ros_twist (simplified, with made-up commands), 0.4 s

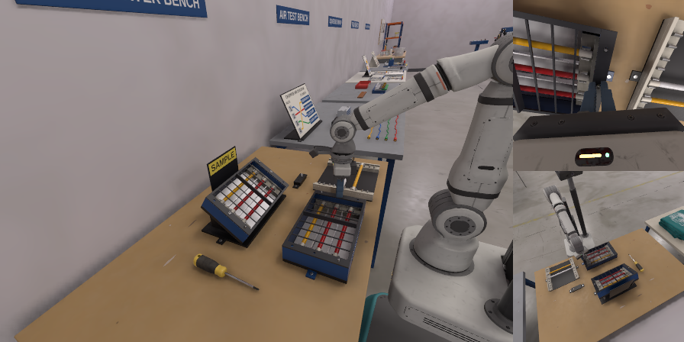R 372 49 72, -2 0 -100, 35 -94 -1, 8. Base. Camera 186 752 532, 53 -71 -46, -82 -56 -8

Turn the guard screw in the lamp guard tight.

twist: {linear: {x: 0.000, y: 0.000, z: 0.000}, angular: {x: 0.00, y: 0.00, z: -0.01}}
gripper: {position: 0.023}
cmd_vel: {linear: {x: 0.000, y: 0.000}, angular: {z: 0.000}}
